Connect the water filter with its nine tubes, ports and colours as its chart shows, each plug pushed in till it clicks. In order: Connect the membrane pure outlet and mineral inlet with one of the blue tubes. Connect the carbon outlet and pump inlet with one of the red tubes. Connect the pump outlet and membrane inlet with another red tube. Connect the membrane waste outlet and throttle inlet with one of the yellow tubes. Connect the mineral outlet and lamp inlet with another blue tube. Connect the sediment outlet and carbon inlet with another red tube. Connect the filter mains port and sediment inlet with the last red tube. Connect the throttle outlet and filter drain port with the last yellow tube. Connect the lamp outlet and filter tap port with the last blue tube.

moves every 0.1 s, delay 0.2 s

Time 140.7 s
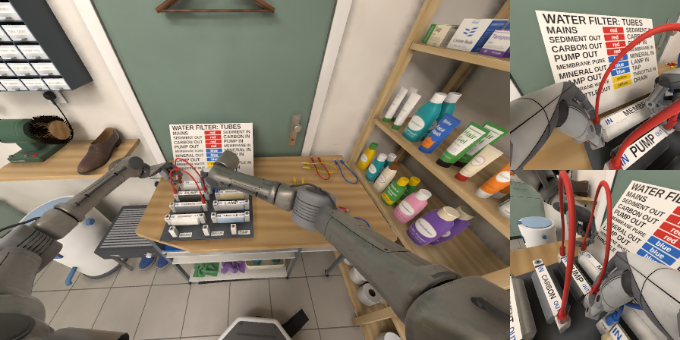C542 R443649381476594476442505581002t517536622i520560623m507549567r489547559e540594319 L409648396556582492487499401001t518463621i520439623m507452568r489453560e370595288 E503543

R501508499t503529487e500497502 Lt503473488
R501509499t504529487e499498501 Lt503473488
R500510499t503529487 L501509499t503473488
Rt504529487 Lt503473488
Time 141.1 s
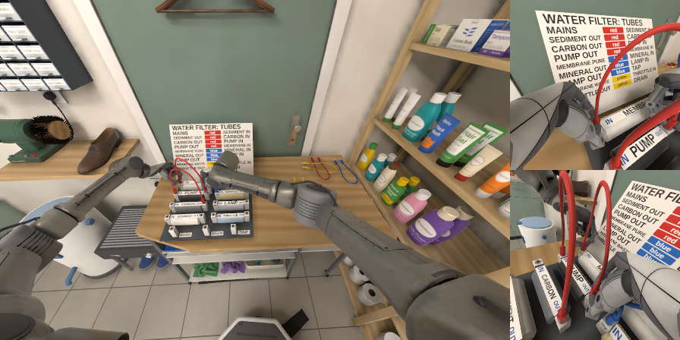C542 R443650381475594476441505581002t517536622i520560623m507549567r489547559e541592320 L408649396556583492486499401001t518463621i520439623m507452568r489453560e370595289 E503543

Rt504529487 Lt503473488
Rt504529487 Lt503473488
Rt504529487 Lt503473488
Rt504529487 Lt503473488
Rt504529487 L501508499t503473488
Rt504529487 L501506499t503473488
Rt504529487 Lt503473488
Rt504529487 L501507499t503473488
Rt504530487 L501509498t503473488
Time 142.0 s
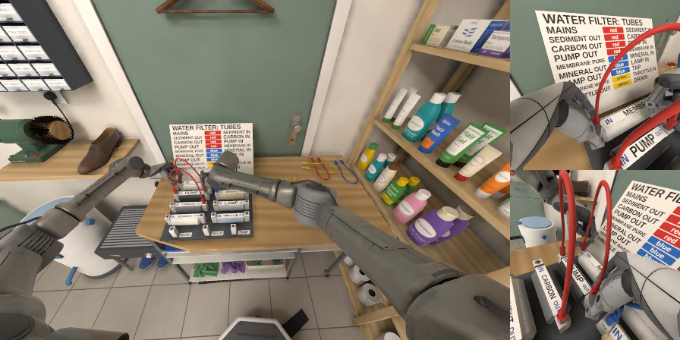C542 R443650381475594476442505581002t517536622i520560623m507549567r489547559e541592321 L408648396556583492486499401001t518463621i520439623m507452568r489453560e370595289 E503543

Rt504529487 Lt503473488
Rt504529487 L501510499t503473488
Rt504529487 Lt503473488
Rt504529487 Lt503473488
Rt504529487 Lt503473488
Rt503529488 Lt503473488
R501506499t503524490i504481488m500499502r500499502 Lt503473488
R501501499t501510496i501495496m500499506r500497507 Lt503473488
R500500499t500498499i499507500m499498510r500496510 Lt503473488
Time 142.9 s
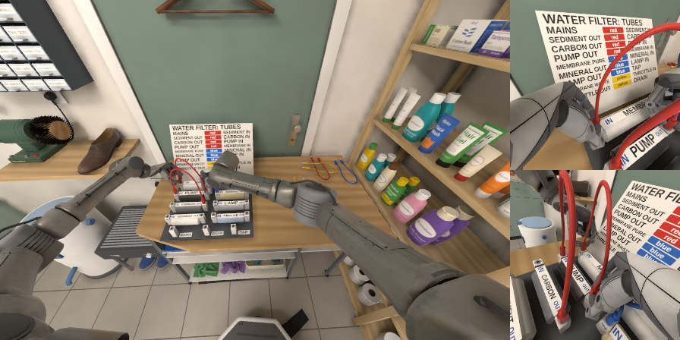C542 R443650381475594476442505581002t517536622i520560623m507549567r489547559e541592321 L408649396556583492486499401001t518463621i520439623m507452568r489453560e370595289 E503543

Rt499495500i499510501m499499508r500498510 L500509498t503473489
Rt499495500i498510501m500500505r500499508 Lt503473489
Ri499505501m500500505r500500508 Lt503473489
R500499499t500499500i500501500m500501506r500500507 Lt503473489
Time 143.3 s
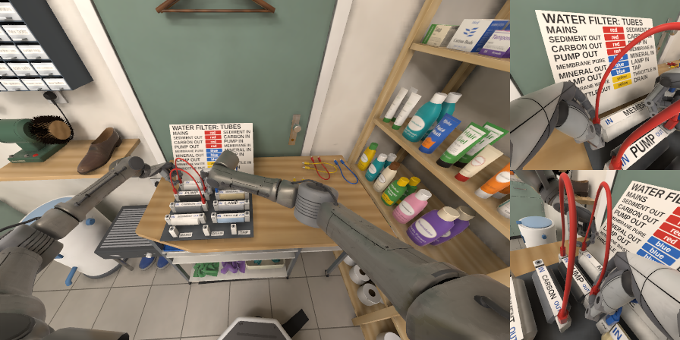C542 R443649381476594476442505581006t517534622i519566623m507547575r489543567e541592320 L409649396556583492486499401001t518463621i520439623m507452568r489453560e370595288 E503543

R501496499i500499500m500501506 Lt503473488
R501497499m500501504 Lt503473488
Lt503473488
Ri500499500 Lt503473489
